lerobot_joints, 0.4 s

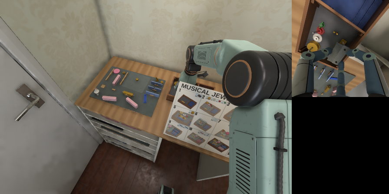R joints -20 43 76 -4 54 -159, 558 200 92, 1 -1 -100, -100 -1 -1, 38, tips 0 -32 146, 20 14 145, -20 14 145. Torso joints 279. Base. Camera 40 235 699, 54 21 -82, 36 -93 0
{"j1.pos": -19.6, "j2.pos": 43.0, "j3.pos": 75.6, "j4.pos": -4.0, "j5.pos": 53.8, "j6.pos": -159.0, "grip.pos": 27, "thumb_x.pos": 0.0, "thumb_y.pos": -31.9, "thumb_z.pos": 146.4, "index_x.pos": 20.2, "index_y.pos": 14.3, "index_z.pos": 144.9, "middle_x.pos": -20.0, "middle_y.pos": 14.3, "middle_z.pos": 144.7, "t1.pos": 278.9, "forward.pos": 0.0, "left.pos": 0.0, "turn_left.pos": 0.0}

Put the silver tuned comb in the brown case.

{"j1.pos": -19.6, "j2.pos": 44.7, "j3.pos": 74.8, "j4.pos": -4.1, "j5.pos": 53.6, "j6.pos": -158.4, "grip.pos": 16, "thumb_x.pos": 0.0, "thumb_y.pos": -24.0, "thumb_z.pos": 144.2, "index_x.pos": 16.4, "index_y.pos": 9.4, "index_z.pos": 143.0, "middle_x.pos": -16.1, "middle_y.pos": 9.3, "middle_z.pos": 142.7, "t1.pos": 278.9, "forward.pos": 0.0, "left.pos": 0.3, "turn_left.pos": 0.0}
